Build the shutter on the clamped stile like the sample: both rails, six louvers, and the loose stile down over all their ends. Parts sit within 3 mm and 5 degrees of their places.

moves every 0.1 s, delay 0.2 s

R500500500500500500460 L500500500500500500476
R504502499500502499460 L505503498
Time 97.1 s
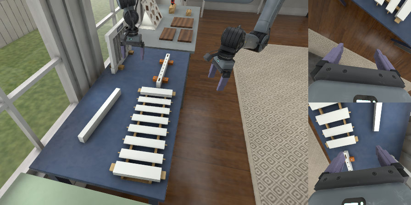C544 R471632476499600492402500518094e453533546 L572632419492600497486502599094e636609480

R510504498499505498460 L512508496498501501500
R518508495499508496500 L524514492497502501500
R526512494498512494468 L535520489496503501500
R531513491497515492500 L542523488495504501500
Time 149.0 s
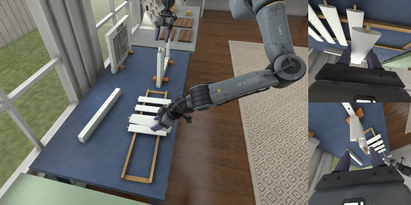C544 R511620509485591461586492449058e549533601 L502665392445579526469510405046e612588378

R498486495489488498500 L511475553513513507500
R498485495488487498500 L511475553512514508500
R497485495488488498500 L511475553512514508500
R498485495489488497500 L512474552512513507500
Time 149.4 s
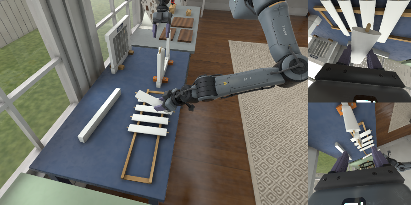C544 R510613506497582443593482468070e551536607 L507654415444566551449522417046e618590380

R499485495489488497500 L512474551512513507500
R498485495488488498500 L512474551512514507500
R498485496488488498500 L512474552512514507500
R498485496489488498500 L513474551512513507500
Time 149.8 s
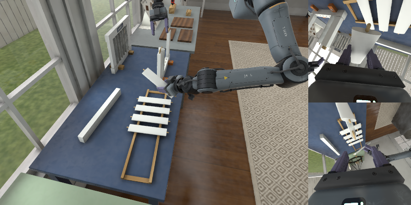C544 R509605504513570429596474493070e552538608 L513641440452547574429530436046e620592382

R498485496489488498500 L513474550512513507500
R499485496489488497500 L513473550512513507500
R499485497489489497500 L512473549512513507500
R499488498491491498500 L512477543511512506500
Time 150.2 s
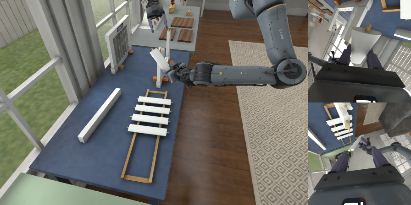C544 R508599502529556423595471515070e550539605 L519630463464528589415531456046e617597385

R499491498494493499500 L510482535508510505500
R499495498496496499500 L507488523505506504500
R499497499498498500500 L504493513503503502500
R500499500499499500500 L502497507502502501500
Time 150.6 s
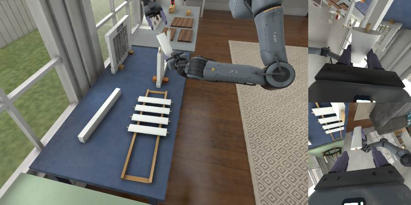C544 R508595501537549421592471525070e548540601 L522623476474516595409529470046e613601388

L501498503
L500499501
hold
hold
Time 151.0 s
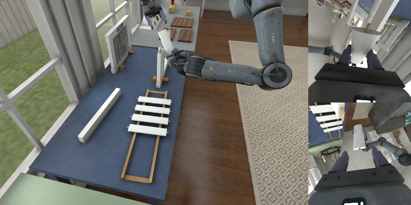C544 R508595501538548421592472527070e548540601 L523622478476514596408529472046e612602389

hold
R503503493
R507508484499499500500
R511513475
R512516471500499500500e495509485
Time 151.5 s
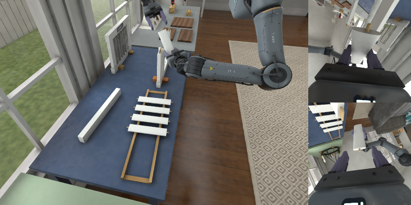C544 R509597498538548421592472527070e548542599 L523622478475514596408529472046e612602389

R511514475
R508511483
R504506492 L500500500
hold
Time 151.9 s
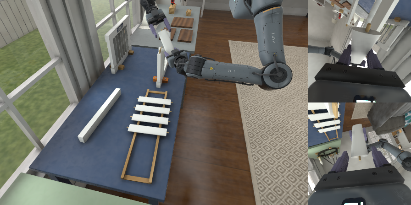C544 R514603488539548422592472528070e546545594 L523622478475514596408528472046e612602389

hold
R499500500500500500460
R500500500500500500460
R500500500500500500460
hold
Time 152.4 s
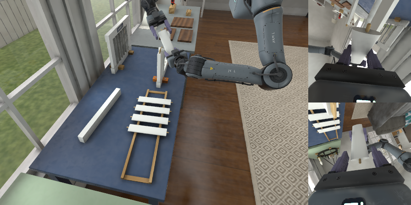C544 R514603487539548421592472528070e546546593 L523622477475514596408528472046e612601389

hold
R500500500500500500460
R500500500500500500490
R500500500500500500490
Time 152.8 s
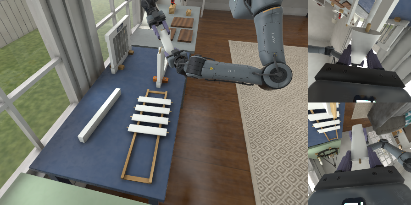C544 R514603487539548421592472528047e546546593 L523622477475514596408529472046e612601389

R500500500500500500490
hold
hold
hold
hold
L500500500500500500519
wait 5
L501499495
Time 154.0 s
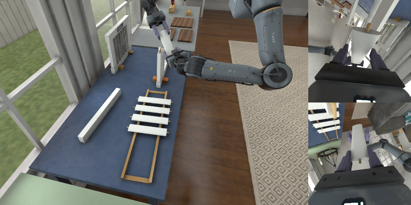C544 R514603487539548421592472528047e546546593 L523622477475514596408529472065e612601389

L504498486
R502501500501501500500 L507498473
R505504502503504501500 L508498460499499499500
R509508505506507501500 L504504454496495497500
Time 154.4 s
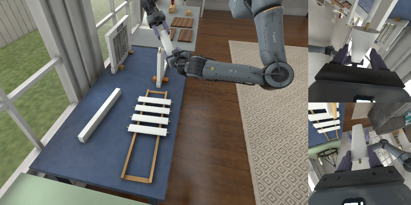C544 R514603487539548422592472528047e546546594 L524621473475514596408529472065e615598386

R514512507510510502500 L499514457492491495500
R515515509512512502500 L494521461490489494500
R513515511512513502500 L491524465490488493500
R511514512512513502500 L489524468489488493500
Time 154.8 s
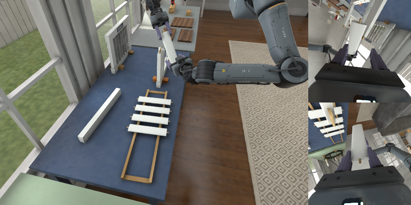C544 R519607489528558424595472513047e549545602 L525625454468524592413530461065e622591382

R509514512512513503500 L490525469488488493500
R507515513512513503500e502491508 L490525468488487493500
R506515513512513502500 L491524467489487493500
R506514514512513502500 L491524468489487493500
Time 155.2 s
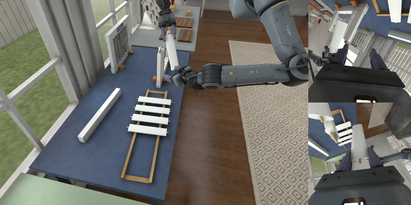C544 R523615495508574433596476485047e551543607 L520637438454545577427530439065e625590382

R505514513512513502500 L491524467489488493500e500495497
R505515514513513502500 L491524467489488493500e498495497
R505514514513513502500 L491524467488487493500
R506514515512513502500 L492524467488487493500
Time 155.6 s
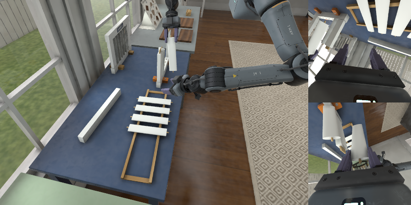C544 R526620501495584445592482465047e551540606 L517647425448559561441527424065e626588381

R505514515512513503500 L492524467489488493500
R497514519511512503500 L492523467489488493500
R483515526509510502500 L492523466488488493500
R475514529507506501500 L492524467488487493500
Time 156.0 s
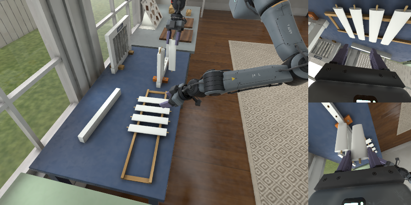C544 R528626507483592464584494446047e549538602 L513657411445574540459518410065e623588381

R473510525503503500500e503500507 L492524468489487493500
R478506517e503499507 L491525472490489494500
R485503510 L489526479492492496500
R492502505 L490522489495496498500
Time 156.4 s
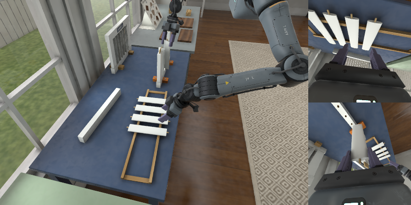C544 R516632519479594473579499439047e550539604 L509669395449585514480504402065e617590380

R497501502 L494514496
R499500501 L496507499
L498504501
R500500500 L499502501
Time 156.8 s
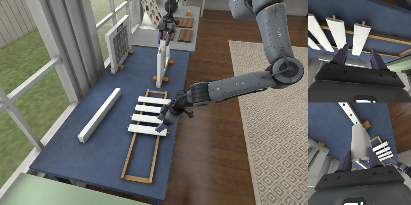C544 R514633521479594472579500439047e550539605 L506676392450586508484500401065e612593382

hold
hold
hold
R500505500 L496506501
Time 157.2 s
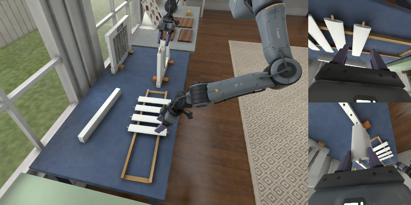C544 R514633521479594472579500439047e550539605 L505677392450586508484500401065e612594382

R500509500501500500500 L491514503
R500510500 L486523504500499500500
R499509500 L483528505
R500508500 L485524504
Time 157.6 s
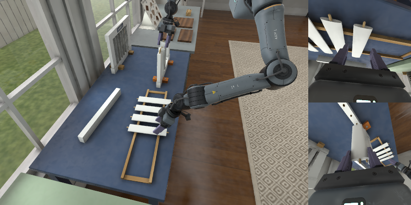C544 R514636520479594473579500439047e550541604 L502683393450586508484500401065e608597384

R500507500 L490517502
R500508500 L495509500500500500500
R500509500
R500506500
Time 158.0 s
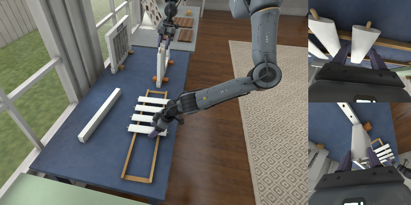C544 R514640521479594473579500439047e549543604 L497691394450586508484500401065e602602388

hold
hold
R501502500500500500511 L501500500500500500460
L501500500500500500460
L500500500500500500460
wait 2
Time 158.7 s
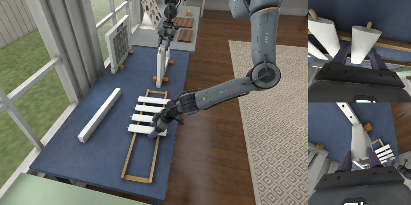C544 R514641521479594473579500439047e549544603 L497691394450586508484500401065e602601388

hold
hold
hold
L500500499500500500460
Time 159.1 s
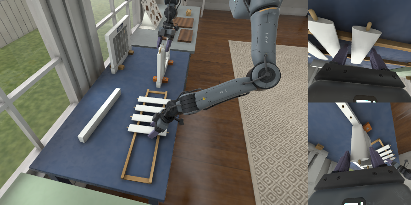C544 R514641520479594473579500439058e549544603 L497691394450586508484500401062e602602388

L500500500500500500490
R500495500 L502494499500500500490
R500487500 L504485499500500500490
R499475500e501482502 L508472501501501500500e505495494
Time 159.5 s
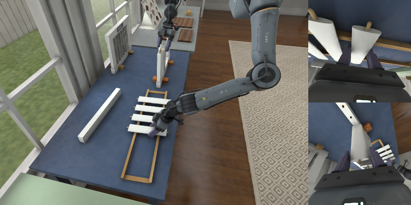C544 R514641521479594473579500439058e549544604 L497690394450586508484500401046e602601388

R499463499500499500500e502474504 L511459506502502501500e518481483
R499460497497497500500e505477508 L513455516505505504500
R498467492493493498500 L513460528508510505500
R497474491490489498512 L511467539511512506500
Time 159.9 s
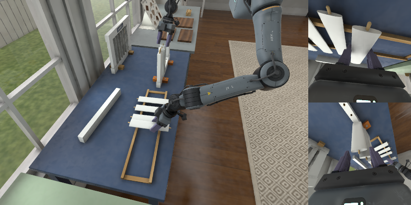C544 R514626520479593471580499440058e551535606 L502674397448585513481503402046e610594382

R496481490489488498500 L509472543512513507500
R496485489489488497500 L509474543512513507500
R496486488488488498500 L509475543512513507500
R496485489488488498500 L509475543512514508500
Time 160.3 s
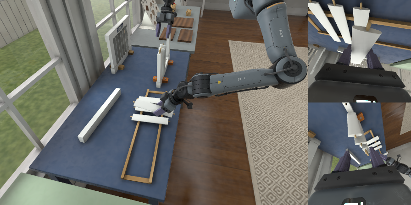C544 R513618516488589456588489454058e553535611 L506662413446577533464514408046e617592381

R497486490489488498500 L510475543512514508500
R497485489489488498500 L510474542512513507500
R497485489488488497500 L510474542512513507500
R497485490488488497500 L510475542512513507500
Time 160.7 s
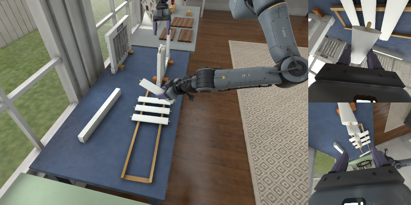C544 R511611511500580440594480473070e554537612 L510651431447563557444524421046e620593383

R497485490489488498500 L510475542512513507500
R497485490489488498500 L511474541512513507500
R497485490488488498500 L511473541512513507500
R497485491488488498500 L512474541512513507500
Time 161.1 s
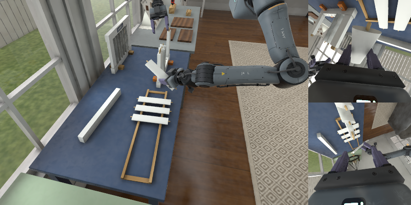C544 R510605507515569429596474495070e552539610 L515640450454545576427530438046e619595384

R497485491489488498500 L512474541512513508500
R498487492491490498500 L511476537511512507500
R498490494493492498500 L509479531509511506500
R499493496495494498500 L507485523507508504500
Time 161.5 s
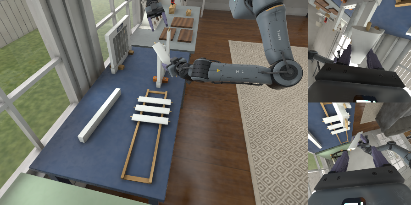C544 R508598503531555422594472517070e549540603 L520628468467526591414531459046e615599387

R499495498497497499500 L504491514504505502500
R500498499498499500500 L503495508502503501500
R500499499499499500500 L502498504
L501499501
